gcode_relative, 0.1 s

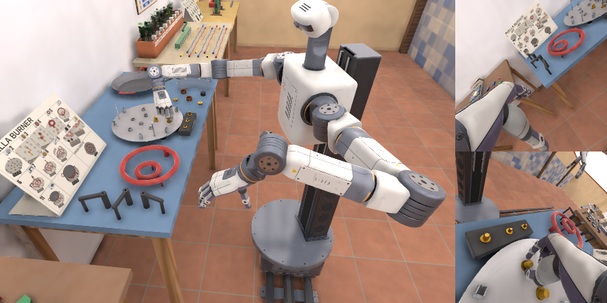R 607 -327 49, 0 0 -100, -27 96 0, 8, tips 9 31 125, 21 64 125, 7 45 69, -10 42 62, -21 41 56. L 420 410 222, 0 0 -100, -94 34 0, 96, tips 15 12 123, 21 -106 124, 4 -106 125, -13 -107 122, -28 -104 102. Base. Camera 489 931 819, -11 -77 -63, -99 14 -1

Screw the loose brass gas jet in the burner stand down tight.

T1 G91 G1 X0.0 Y0.0 Z0.0 A0.0 B0.0 C0.0 S0.0
T1 M100 (thumb) 0.6 1.5 -0.6
T1 M100 (index) -1.1 -0.8 -0.6
